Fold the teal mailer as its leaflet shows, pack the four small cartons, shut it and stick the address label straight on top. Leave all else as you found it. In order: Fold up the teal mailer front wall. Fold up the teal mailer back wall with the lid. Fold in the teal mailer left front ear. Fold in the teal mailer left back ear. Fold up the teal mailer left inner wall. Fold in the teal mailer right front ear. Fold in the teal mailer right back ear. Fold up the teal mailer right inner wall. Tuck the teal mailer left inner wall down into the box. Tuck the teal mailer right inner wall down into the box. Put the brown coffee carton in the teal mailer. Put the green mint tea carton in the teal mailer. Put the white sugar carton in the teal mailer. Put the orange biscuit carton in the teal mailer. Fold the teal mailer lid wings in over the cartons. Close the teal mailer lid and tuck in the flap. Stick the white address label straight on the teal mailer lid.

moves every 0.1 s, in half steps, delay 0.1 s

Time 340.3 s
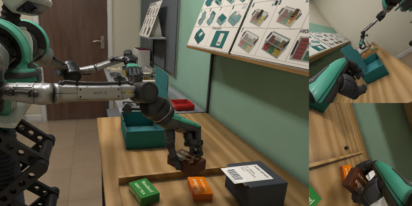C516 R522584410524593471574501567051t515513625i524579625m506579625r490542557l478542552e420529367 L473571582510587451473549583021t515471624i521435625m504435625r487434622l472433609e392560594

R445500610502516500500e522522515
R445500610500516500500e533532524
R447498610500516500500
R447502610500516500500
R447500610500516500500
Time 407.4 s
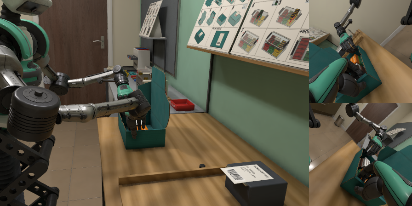C516 R482598483507596527472476593018t515531625i521563626m504564626r487564622l472561610e438545384 L469596540519596480480524595004t516465624i522446625m503445625r487445622l473449609e379575586

Rm500501500r500501500
hold
R500498500
R498476500 L500502500
R496440500e503474490 L500506500
R498438500e503472490 L500508500
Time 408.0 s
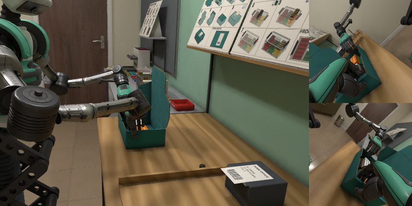C516 R482596483507596527472476593023t515528625i521565626m504566626r487566622l472568610e438545384 L469596540519596480481524595004t515464624i521446625m503445625r487445622l473449609e379575586

R500466500
hold
hold
R500500500
Rt500502500i500499500m500498500r501498500l501499500
R509482489502500502500t500506500i500494500m500494500r501494500l501494500
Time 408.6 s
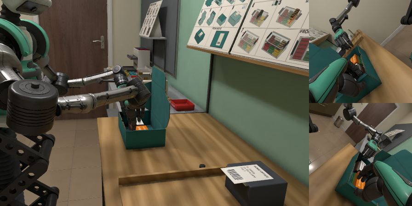C516 R482588483507596526472476593023t515528625i521565626m504566626r487566622l472568610e438541382 L469596540519596480481524595004t515464624i521446625m503445625r487445622l473449609e379575586

R526456471505500505500
R542446449509500507500t500505500i500494500m500494500r500494499l500494500
R554456432511498511500t500505500i500494500m500494500r500494499l500494500
R563468425512498514500t500505500i500494500m500494500r500494500l500494500
R567472425514500514500t500505500i500494500m500494500l500494500
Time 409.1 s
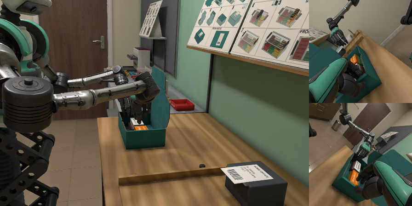C516 R489579474502595532473470592009t515535625i521558626m504558626r488559621l473561610e437539381 L469596540519596480481524595004t515464624i521446625m503445625r487445622l473449609e379575586

R573478444514500514500t500505499i500494499m500494499r500495500l500495500
R586488472512500514500t500505499r500496500e550508556
R592500507511498511500t500505499i499496499e567508584
R590510537509498509500t501514495i499492497m501497498e570504605
R564510542t503524489i498486494m501494497
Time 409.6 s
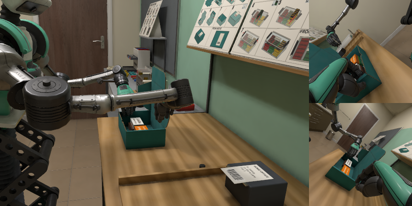C516 R506575463492590542477457587000t515540624i521552625m504550625r488552622l472554610e446541391 L469596540519596480481524595004t515464624i521446625m503445625r487445622l473449609e379575586

R529506526t502515494i499490496m501496498
Rt501505498i500495498m500499499
R502502500t501500500i502497499m500500501
R502502500500502500500
Ri500498499
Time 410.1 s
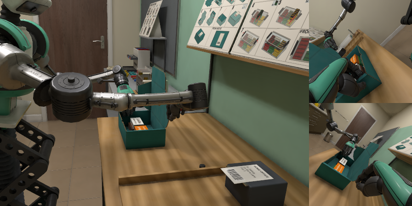C516 R517576469488589545478454586000t514543623i521552626m504550625r488551622l472553610e453541403 L469596540519596480481524595004t515464624i521446625m503445625r487445622l473449609e379575586

Rm500499499 Lt503472488i499516493r501507497
R505500505
R513500512500498500500
R512498518
R503498523
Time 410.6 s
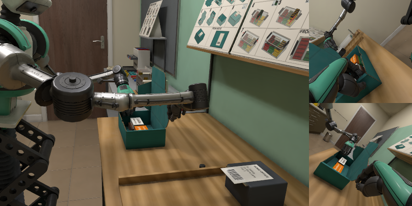C516 R518576470488588545478453586000t514542624i521552625m504550625r488551622l472553610e454541405 L469596540519596480481524595004t515464624i522446625m503445625r487445622l473449609e379575586

R490500515
R479502508
R472500501i500497499
R470500498
R470502500
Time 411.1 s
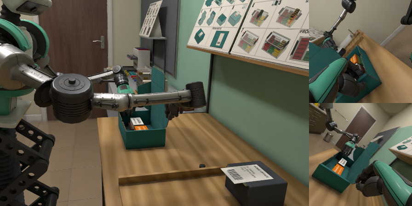C516 R515576473488589545478454586000t514542624i521552625m504550625r488551622l472553610e452542402 L469596540519596480481524595004t515464624i522446625m503445625r487445622l473449609e379575586

R469502504
R471502509
R471502511
R479500508
R487500505
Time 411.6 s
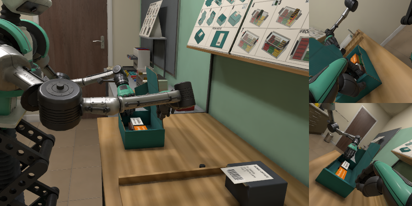C516 R507576474489588545478453586000t515542624i522551625m504549624r488551622l472553610e448544395 L469596539519596480481524595004t515465624i522446625m503445625r487445622l473449609e379575586

hold
hold
R498502504t501503499i499497499
R483502504
R467504508500502500500
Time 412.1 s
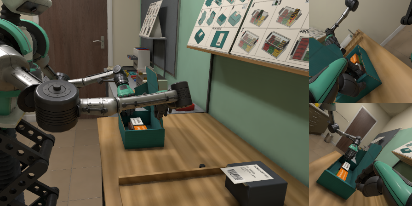C516 R506576474488588545478453586000t515542624i522551625m504548624r488551622l472553610e447544394 L469596540519596480481524595004t515465624i522446625m503445625r487445622l473449609e379575586

R460504515
R463504524e486496480
R468502532
R475502539
R479502544
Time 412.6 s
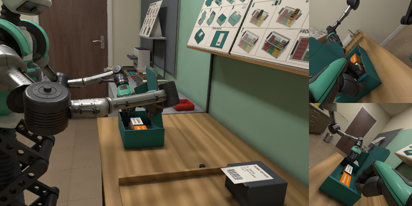C516 R497577478489588546479453586000t515542624i521551625m504549624r488551622l472553610e443544389 L469596540519596480481524595004t515465624i522446625m503445625r487445622l473449609e379575586

R485502543
R491500527
hold
hold
R502500500
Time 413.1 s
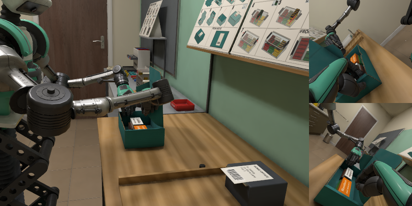C516 R493577486489588546479453586000t515542624i521551625m504549625r488551622l472553610e444545391 L469596540519596480481524595004t515465624i522446625m503445625r487445622l473449609e379575586

hold
hold
R500500482
R499498462t500502499
R496494449i500498499
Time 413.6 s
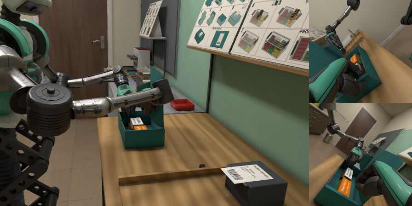C516 R494577485489588546479453586000t515542624i521551625m504549625r488551622l472553610e444545390 L469596540519596480481524595004t515465624i522446625m503445625r487445622l473449609e379575586

R493488453500504502500
R492474469498518502500
R489460487498532502500
R488452501500538500500e461458451
R489450509500538500500
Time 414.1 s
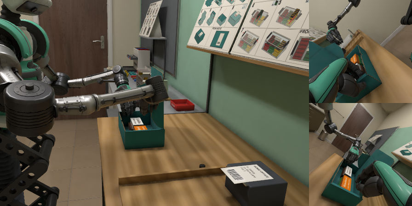C516 R492572476494589546489454588000t515542623i521551625m504549625r488551622l472553610e436541380 L469596540519596480481524595004t515465624i522446625m503445625r487445622l473449609e379575586

R490450513500540500500
R488452515500540502500t501503499
R488452515500540500500
R488452517498540500500
R487454521498540502500i500497500
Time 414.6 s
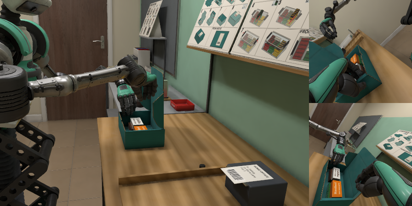C516 R490559478510589545521454586000t515542623i521552625m504549625r488551622l472553610e428531372 L469596539519596480481524595004t515465624i522446625m503445625r487445622l473449609e379575586

R485458528500538502500
R484468536500538500500
R481478544500540500500t501503500i499496499
R482486548500542500500
R484492550500542500500
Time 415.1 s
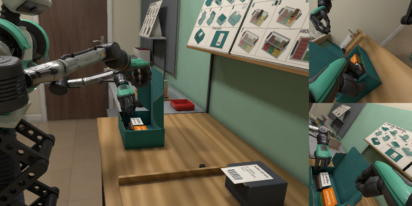C516 R486550486524590537549456575000t515541624i522551626m504549625r488551622l472553610e429527372 L469596539519596480481524595004t515465624i522446625m503445625r487445622l473449609e379575586

R486498553500540500500t501504499
R484500552500540500500i500498499
R484500552498542500500e574530589
R484498552498542500500
R484498552498540502500
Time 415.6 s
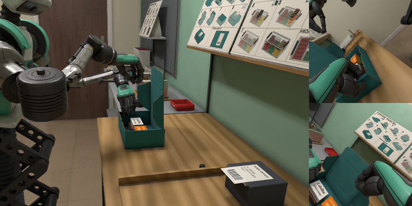C516 R482549497534589529570455556000t515542624i521551626m504550625r488551622l472553610e445535388 L469596539519596480481524595004t515465624i522446625m503445625r487445622l473449609e379575586

R484500552498540502500t500503499
R484502552498540502500
R484500548496538500500
R488502531496526500500
R494502513
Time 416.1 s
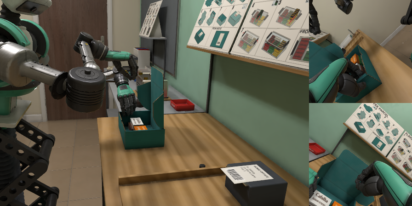C516 R478548510541590515585456528000t515542624i522552626m504550625r488551622l472553610e459539418 L469596539519596480481524595004t515465624i522446625m503445625r487445622l473449609e379575586

hold
hold
R502500500
hold
Lt502472488r501508496
R502500502
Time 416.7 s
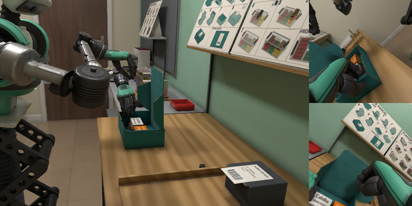C516 R477548512543590510587456522000t515542624i522552626m504550625r488551622l472553610e459539423 L469596540519596480481524595004t515465624i522446625m503445625r487445622l473449609e379575586

hold
hold
R502502500i499497499
hold
Rt503503499i500502501m500500501
Rt523513495i502528504m499516506r499506502
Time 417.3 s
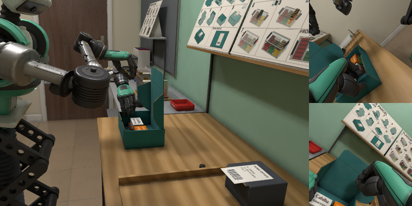C516 R477548512543590510587456522000t514542624i521552626m504550625r488551622l472553610e459539423 L469596539519596480481524595004t515465624i522446625m503445625r487445622l473449609e379575586

Rt542526484i505563494m498551507r496532505l495510501
Rt545539470i504576479m499580493r494565497l486535498
Rt526544460i503565468m501580476r496581478l485554487
Rt501540463i501537472m502555471r498561472l492556477
Rt494524477i501515485m502525481r501530479
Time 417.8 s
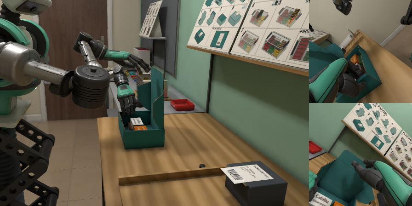C516 R477548512543590510587456522033t566586590i526633608m503636618r482626615l458595605e459539423 L469596539519596480481524595004t515465624i522446625m503445625r487445622l473449609e379575586

Rm501510490r500509491l502516487
Rt495503499i501503496m500504496r500504495l502504495
R518500504l501503496e502492496
R551502510m500501499e503490492
R577504513t501500500i500503496e501494492
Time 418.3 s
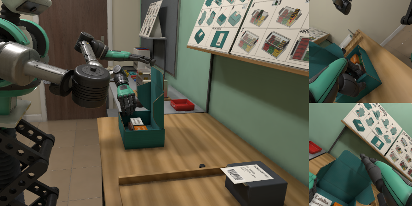C516 R479548513543590510587456522028t557604574i527640601m504653602r482644598l460622586e459538423 L469596539519596480481524595004t515465624i522446625m503445625r487445622l473449609e379575586

R585504514t501500500e500496496
R585502516t499500500e500496500
R585502516e502496504
R581514516e501500506
R571532512e499508506
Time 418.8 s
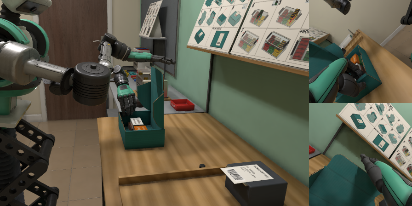C516 R501549517542590509587457522028t555604574i526640601m504653602r482645597l460623585e460537423 L469596539519596480481524595004t515465624i522446625m503445625r487445622l473449609e379575586

R545538509
R510530501
R484518496
R475514493
R474514495t499501500
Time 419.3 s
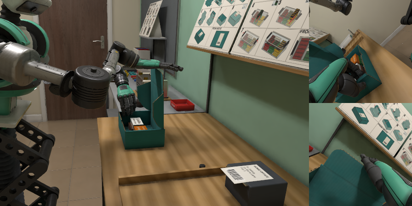C516 R506556518543590510587456522028t555604574i526640601m504653602r482645597l460623585e459539423 L469596539519596480481524595004t515465624i522446625m503445625r487445622l473449609e379575586

R474516495500500498500
R474520495500500496500
R475524491499500494500t500500501
R475528491499500494500t501499501
R477532491499500492500 Lt503472488i498517492
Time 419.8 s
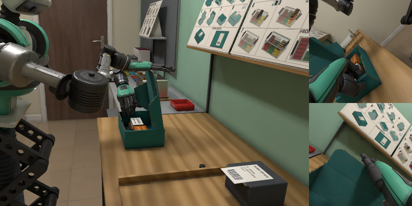C516 R499558517547588512585452521027t556605573i526640601m504653602r482645597l460623585e458542421 L469596539519596480481524595004t515465624i522446625m503445625r487445622l473449609e379575586

R489536495499502490500t499499502e495512491
R504538496499502488500t500498503e497510494
R514536500499502490500t499498503 Li492518491
Rt500498503
R508514501496500498500t499499502
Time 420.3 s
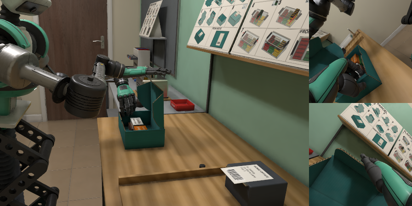C516 R497562516555582515580443519028t555604574i526640601m504653602r482645597l460623585e457544418 L469596539519596480480524595004t515465624i524446625m503446625r487445621l473449609e379575586

R504508500t499500501 Lt505471487i498516492
hold
R502516500499502494500 Lt505471488i501515494
R496532498502502484500t500500501 Li503514495
R494546497503502476500t501500500
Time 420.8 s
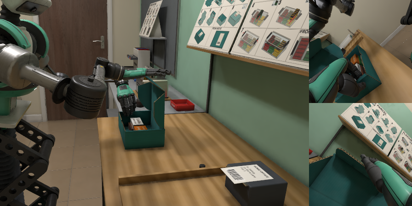C516 R497563516558580515578440519028t554604575i526640601m504653602r482645597l460623585e457545418 L469597539519596480481524595004t514465624i518446625m503445625r487445621l472449609e379575586

R496552498503500474500t501499500 Lt504472488i501516493
R504548498505500474500t501500500
R510544501505500472500e490520503
R516540504506500470500t501500500e493518509 Li497517492
R520534504508500469500e492518513
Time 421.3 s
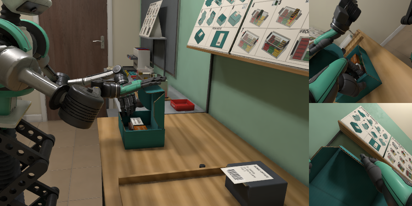C516 R497573516575564518562423516029t556603575i526641601m504653602r482645597l460623585e454551418 L470596540519596480481524595004t516465624i524446625m503445625r487445621l472449609e379575586

R524532505508500467500e492522515 Li495518491r501507497
R528526505506500466500t500500501e493518521 Li492519490
R524522505505500474500
Rt499500501 Lt505472488i500516493m502509496
R506510499500500496500i501502496
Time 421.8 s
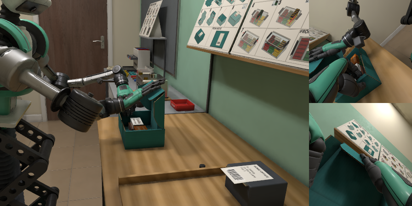C516 R502578518588542522541409510029t557604574i526642599m504653602r482645597l460623585e452556422 L469597539519596480481524595004t514465624i519446625m503445625r487445621l472449609e379575586

Rt501499501i501502497
Ri501502496 Li503514494m500508496
Ri500502496
Ri500502496
R494494497494502513500t500499501i500502495 L500504500t502485495i500508497m500504498r501504498
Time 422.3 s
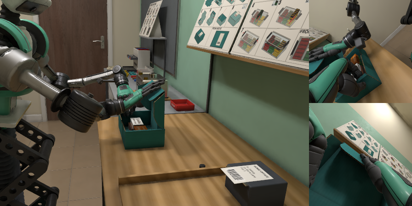C516 R503578518588541522540409510029t557604574i527643598m504653602r482645597l460623585e452556422 L469597540519596480481524595004t515465624i519446625m505445625r487444622l473449609e379575586

R479472493490502535500 L500500500t499500500i498501500m501500500r500501500
R471444492488500549500t499499501e513464473 Lt499501500i498499500m501499500r500499500l500499500
R473424493488500551500i500500501e518454482 L500500500t500502500i499499500m500499500r500498500l500498500
R483414494489500543500t499500500i500498504e519452492 Lt500501499i499498499m500498499r500498500l500497500
R495412493492500533500e518454498 Lt500502500i499497500m500497500r500497500l500496500
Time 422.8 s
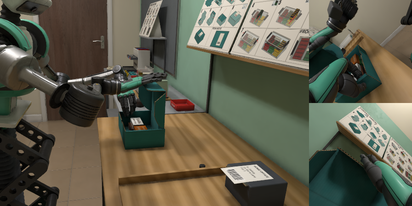C516 R497567516570569517567428517031t555603575i527645595m504653602r482645597l460623585e454550417 L469596539519596480480524595009t514467624i518444626m505443626r487442622l473448609e379575586

R505430478495500522500t500501500i500499501 L500482500t500508500i500491500m500490500r500492500l500489500
R509464457497500510500 L500450500t500512500i500489500m500491500r500489500l499484500
R513490441500498504500 L497438506t501516500i501487500m499487500r501485500l500479500
R516500435503496506500 L496458514t501510500i501487500m499492499r501487500l500486501
R518500434514490514500t501500499 L495480524498498502500i501490500m499491500l500489500
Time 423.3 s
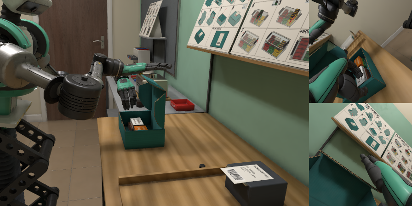C516 R498556506560579515576439520030t556604575i527643597m504653602r482645597l460623585e455542410 L469588540519596480480524595035t515481624i518431625m504430625r487428622l472428609e381573588

R520500432525482527500e450472393 L494486530493494507500i503494500m500494500l500495500
R520500430534474536500t500500499e435460384 L496486530488490515500
R520498430538472539500t499500500e426456393 L499484528481486522500
R520500430538472539500 L505484529479482526500
R520498434536472538500 L507484527479482526500
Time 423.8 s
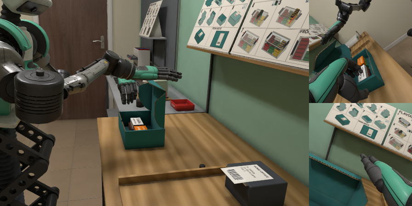C516 R503557490532584544587456523029t555604574i527643597m504653602r482645597l460623585e442535384 L468584547510595471469531590046t515484624i521423625m504423625r488422622l472420610e380571590

R519500440534474536500 L509488523481484524500
R520498448531480530500 L510488519484486520500
R520500454527482525500 L510488515486486516500
R517502456523484525500e485502490 L511488513486488514500
R519504456523482527500e494522499 L512488514486488516500
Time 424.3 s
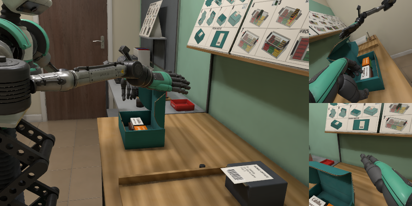C516 R506557477498574567591474531030t555604574i527643597m504653602r482645597l460623585e430528372 L470580552498590457451536579046t515484624i521423625m504423625r488422622l472420610e383570589

R523506458525480527500e505534509 L514488516486488518500
R529506461529478530500 L516488516484486520500
R541508463532476532500 L518488516481484522500
R552510468536472536500 L520484516479482524500
R559516477536472536500 L520484516479482524500
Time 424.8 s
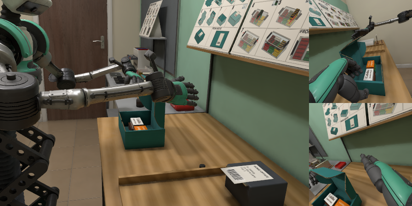C516 R513558467467551579589489544030t555604574i527643597m504653602r482645597l460623585e432536376 L474577556488581443436537567046t515484624i521423625m504423625r488422622l472420610e386569589

R556516485532476532500 L518486516481482524500
R535512492522484521500 L520486518479482524500
R513504495509494509500 L520486518479482526500
L520486516479480526500
L521484513479480526500
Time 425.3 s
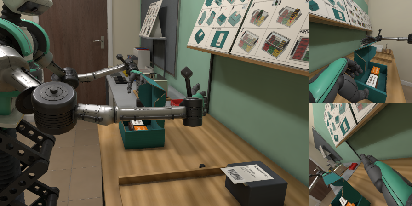C516 R522560464447527581583497556030t555604574i527643597m504653602r482645597l460623585e446545393 L479572560482566427418532548046t515484624i521423625m504423625r488422622l472420610e390568588

L523486513477480525500
L525488513477482525500
L527490513477482525500
L527490511479480526500
L525492507479480526500
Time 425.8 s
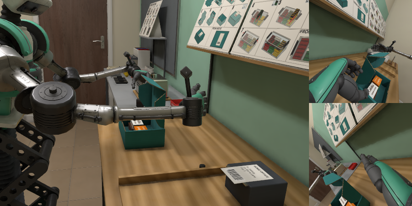C516 R522560464447527581583497555030t555604574i527643597m504653602r482645597l460623585e446545393 L485568562483545412406519528046t515484624i521423625m504423625r488422622l472420610e393567587

L526494505479480526500
L528496503481484522500
L530496504486488516500
L530494502
L528494499
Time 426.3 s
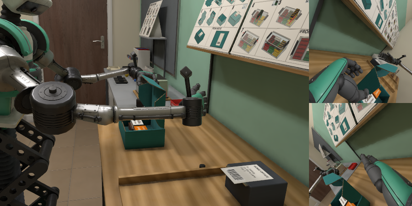C516 R522560464447527581583497555030t555604574i527643597m504653602r482645597l460623585e446545393 L493566563489528405401503513046t515484624i521423625m504423625r488422622l472420610e395567586

L518496500500498500500
L508498501
hold
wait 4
R498498500
hold
